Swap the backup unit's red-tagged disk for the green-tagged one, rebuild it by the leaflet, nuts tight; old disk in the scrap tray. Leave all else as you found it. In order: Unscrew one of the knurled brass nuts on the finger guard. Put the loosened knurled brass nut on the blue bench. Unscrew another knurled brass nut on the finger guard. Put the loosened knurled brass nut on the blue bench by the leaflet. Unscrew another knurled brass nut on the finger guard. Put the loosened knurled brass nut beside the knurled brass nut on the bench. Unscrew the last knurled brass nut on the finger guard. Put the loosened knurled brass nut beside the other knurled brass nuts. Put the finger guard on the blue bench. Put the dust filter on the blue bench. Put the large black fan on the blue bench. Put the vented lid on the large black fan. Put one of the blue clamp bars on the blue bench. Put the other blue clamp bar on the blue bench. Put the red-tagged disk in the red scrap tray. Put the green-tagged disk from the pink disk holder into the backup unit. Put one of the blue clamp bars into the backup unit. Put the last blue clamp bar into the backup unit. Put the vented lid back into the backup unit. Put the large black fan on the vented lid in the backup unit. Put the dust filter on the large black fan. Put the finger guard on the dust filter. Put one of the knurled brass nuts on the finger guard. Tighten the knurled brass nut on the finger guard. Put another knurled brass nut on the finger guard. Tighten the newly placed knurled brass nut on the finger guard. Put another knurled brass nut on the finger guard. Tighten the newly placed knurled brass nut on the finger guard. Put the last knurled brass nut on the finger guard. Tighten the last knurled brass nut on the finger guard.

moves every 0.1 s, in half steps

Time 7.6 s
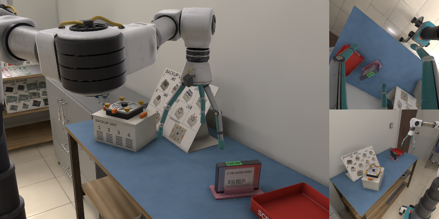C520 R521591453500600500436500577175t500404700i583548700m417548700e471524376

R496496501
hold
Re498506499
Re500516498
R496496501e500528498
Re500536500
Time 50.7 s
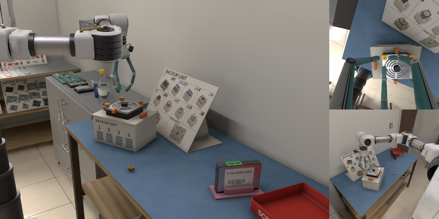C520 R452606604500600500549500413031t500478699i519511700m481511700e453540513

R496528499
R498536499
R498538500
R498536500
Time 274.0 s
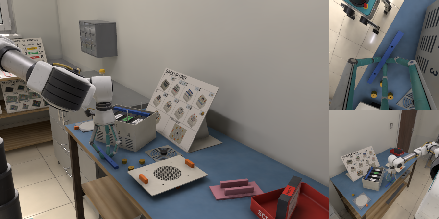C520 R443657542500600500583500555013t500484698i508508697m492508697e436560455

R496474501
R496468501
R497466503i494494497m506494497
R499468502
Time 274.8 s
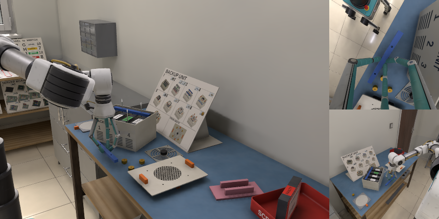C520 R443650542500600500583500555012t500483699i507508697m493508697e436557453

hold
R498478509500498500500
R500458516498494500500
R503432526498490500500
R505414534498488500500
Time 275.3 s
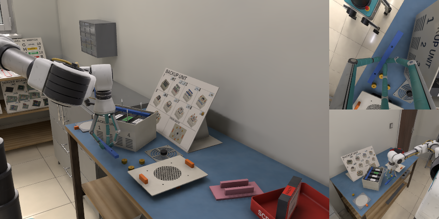C520 R444645544500600500582500557012t500483699i507508697m493508697e437556455

R507392542498484500500
R511376549496482501500
R511366559497478503500
R513366565497474503500
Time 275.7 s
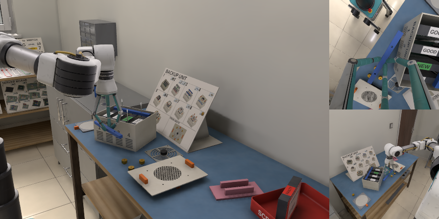C520 R445629550500600499577501564012t500483699i507508697m493508697e442551462

R511382567497474503500
R511404565496474501500
R511436567498474500500
R514462569498472500500
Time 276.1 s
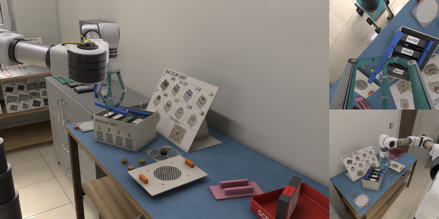C520 R448610562499600497566503575012t500483699i507508697m493508697e447546474

R514486571499472502500
R515498573499472502500
R511510559500478500500
R506518540500484500500
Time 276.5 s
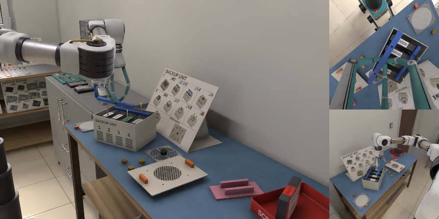C520 R451609574498600496553505585012t500483699i507508697m493508697e450546486

R503518520e503506514
R498514507e502500500
R499506502e501500496
hold
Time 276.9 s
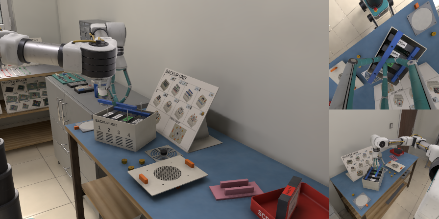C520 R451612576498600496550505586012t500483699i507508697m493508697e451547488

hold
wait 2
R496500501
R496506501500498500500
R496508501
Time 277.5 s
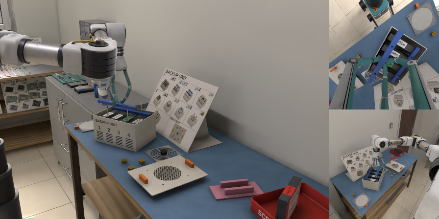C520 R451612576498600496550505587012t500483699i507508697m493508697e451547488

R498508500
R498506500
R498506500
R496506501
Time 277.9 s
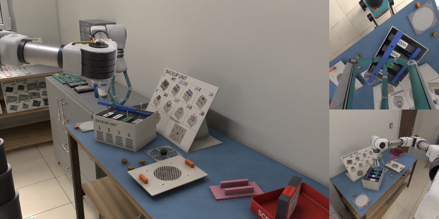C520 R451614576498600496549505587012t500483699i507508697m493508697e451548488

R496508501
R496510501
R496512501
R496514501
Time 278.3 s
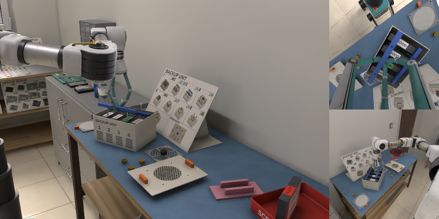C520 R451616576498600496549505587012t500483699i507508697m493508697e451549488

R498514500
R498512500
R498512500
R496512501
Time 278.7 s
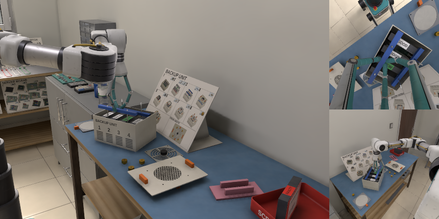C520 R451618576498600496549505587012t500483699i507508697m493508697e451550488

R496512501
R496512501
R496512501
R496512501
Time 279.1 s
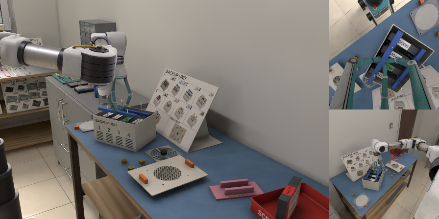C520 R451621576498600496549505587012t500483699i507508697m493508697e450552488

R498512500
R498512500
R498512500
R498512500
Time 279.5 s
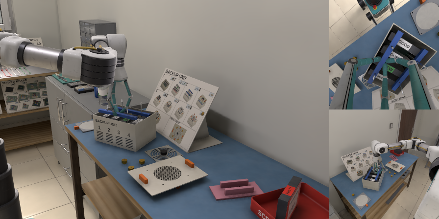C520 R451623576498600496549505587012t500483699i507508697m493508697e450553488

R496512501
R496512501
R496512501
R498512500
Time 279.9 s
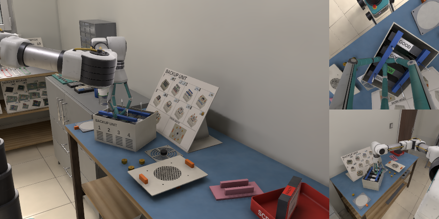C520 R451626576498600496549505587012t500483699i507508697m493508697e450554488

R498514500
R498514500
R496512501
R496510501
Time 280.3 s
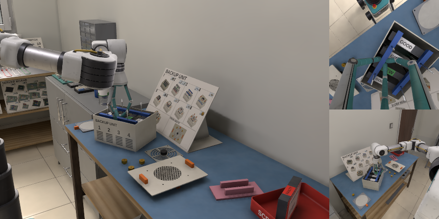C520 R451628576498600496549505587012t500483699i507508697m493508697e450555488

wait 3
Rt500509497i497495498m504494498
Rt500503499i503498500m497498500
Rt500497500i510502502m490502502
R498496499t500495500i512503502m488503502
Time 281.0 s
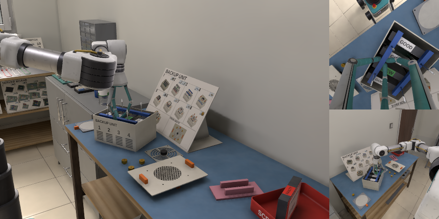C520 R451629576498600496549505587017t500482699i510508697m490508698e450555488

R498482499t500495501i511503502m489503502
R498462499i509504502m491503502
R496438501i503502501m496502501
R496420501501500498500i499500500m501500500e505460497
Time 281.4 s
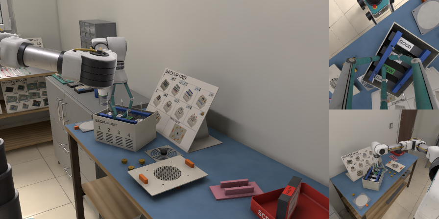C520 R451624576498600496549505587036t500477700i522512700m478512700e450554487

R496414501t500501500
R500418498500502498500
R505436488500510500500
R515454478500522500500
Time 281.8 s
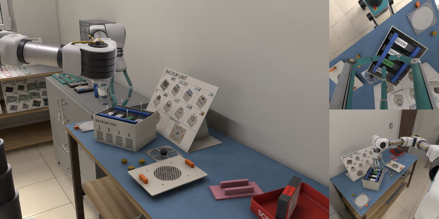C520 R451613576499600496550504587033t500478700i520512700m480511700e451547487

R528470458500538498500
R542482438500554498500
R555492418499572496500
R566500404499584496500
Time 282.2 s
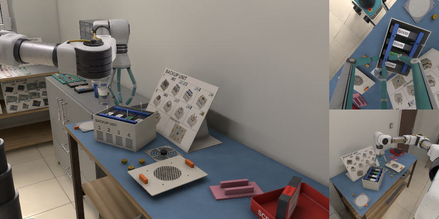C520 R458608567499600497571503570033t500478700i520512700m480511700e449546479

R571514397499590496500
R572528397499592496500e467500413
R572546397499590494500
R571560397499590494500
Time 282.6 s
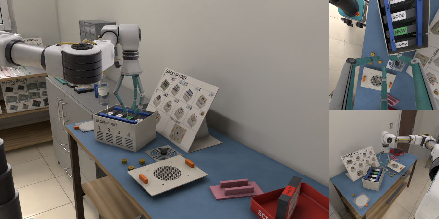C520 R469611552499600497595502532033t500478700i520512700m480511700e444546465

R571570397500590494500
R571574397500592494500
R572576397500592494500
R572574397500590494500
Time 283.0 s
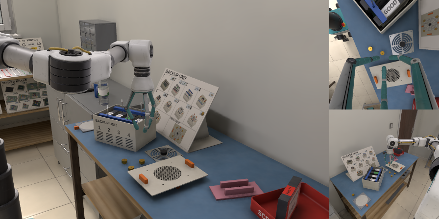C520 R482624533500600497597499474033t500478700i520512700m480511700e439548455

R570572401500588494500
R565568407500582494500e480506470
R555560418501572496500
R548550430501560496500
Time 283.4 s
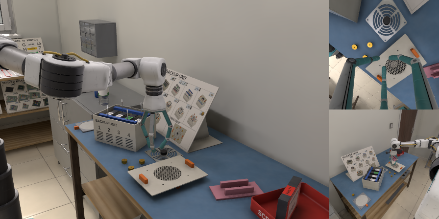C520 R494636518501600497574497433033t500478700i520512700m480511700e435550449

R536536447501546496500
R525524462501534496500
R513514478501522498500
R507508486500514498500
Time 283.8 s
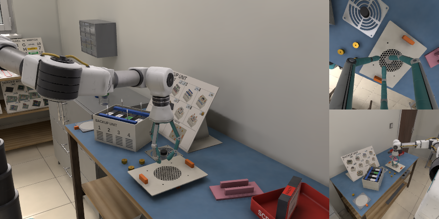C520 R499642510502600497557497418033t500478700i520512700m480511700e434551448

hold
hold
R498498500500500500500
hold
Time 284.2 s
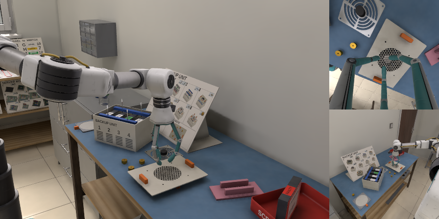C520 R500642509502600497555496416033t500478700i520512700m480511700e434551448

hold
hold
Rt500493501i507504501m494504501
Rt500491502m493504502
Rt500491501i507504501m493504501
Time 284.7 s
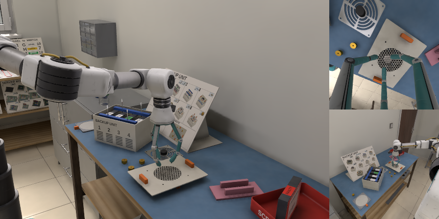C520 R500643509502600497555497416047t500470701i526515700m474515701e434551448

Rt500491501i507504501m493504501
Rt500491501i507504501m492504501
Rt500491501i508504501m492504501
Rt500491501i508504501m492505501
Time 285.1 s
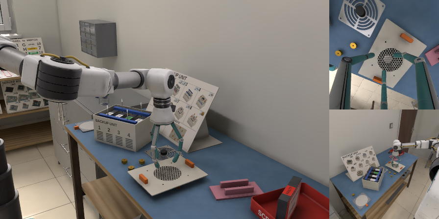C520 R500642509502600497555497416069t500458702i535520702m465520702e434551448

Rt500491501i508505501m493505501
Rt500491500i507505500m493505500
Rt500491500i507505500m492504500
Rt500491500i508504500m492504500
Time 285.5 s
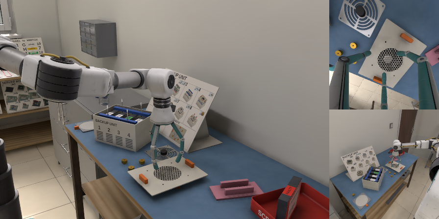C520 R500642509502600497555497416093t500446703i545526702m455526703e434551448

Rt500491500i508504500m492504500
Rt500491500i508504500m492505500
Rt500493499i508505499m492505499
Rt500495499i508505499m492505499
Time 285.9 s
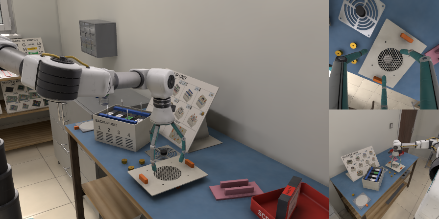C520 R500642509502600497555497416116t500435702i556532702m444532702e434551448

Rt500495499i508505499m492505499
Rt500495499i508504499m492504499
Rt500495499i508504499m492504499
Rt500495498i508505498m492504498
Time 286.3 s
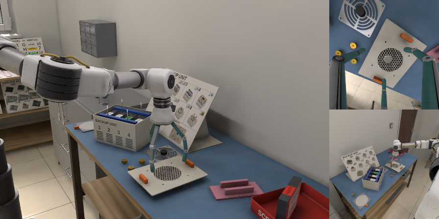C520 R500642509502600497555497416134t500429701i565537701m435537701e434551448

Rt500495498i508505498m492505498
Ri508505498m492505498
Ri507504498m492505498
Ri506503499m493504498
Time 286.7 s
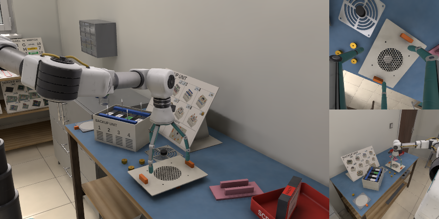C520 R500642509502600497555497416155t500424699i576544698m423544699e434551448

Ri504502499m494503498
Ri503502499m496503499
Ri503502499m497502499
Rm497502500
Ri502501500
Ri507504499m492504498
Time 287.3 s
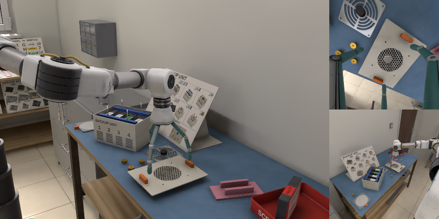C520 R500642509502600497555497416165t500424699i581547697m416549697e434551448

R498502499i507504499m492505498
R501510496i507504498m492505497
R502520493i507504498m493504497
R503526495i507504498
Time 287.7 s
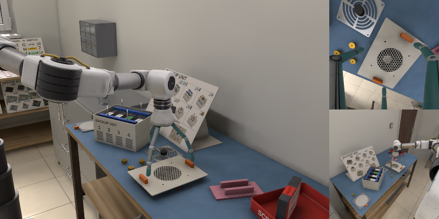C520 R500644509502600497555497416175t500424699i591553695m406555694e434552448

R500532498i506504498m497502499
R498534499i503502499
R496530501
R495522503
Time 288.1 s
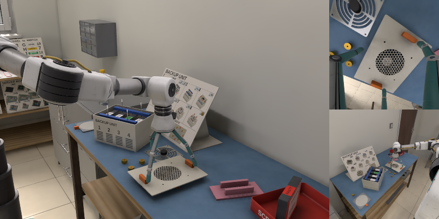C520 R501650508501600497555497416175t500424699i598556693m403556693e434553449

R492514508
R490508509
R492502508
hold
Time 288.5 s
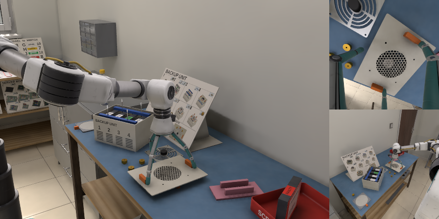C520 R500652509502600497555496416175t500424699i598557693m403557693e434554449

Ri499497501m500498501
hold
Ri498496501m500497501
Rm500497501
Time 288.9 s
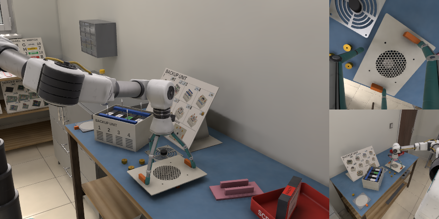C520 R500652509502600497555496416175t500424699i597556693m402556693e434554449

Rt500523501m501497501
Rt500527502i500500501m502499501
Rt500527500i501502500
Rt500527499i501501501m502498501
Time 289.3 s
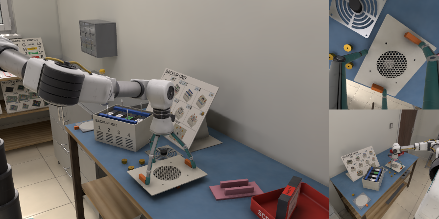C520 R500652510502600497555497416175t500440701i598559692m403559692e435554450

Rt500527499i501497502m502494502
Rt500526498i500489503m502488503
Rt500526498i502483503m502480505
hold
hold
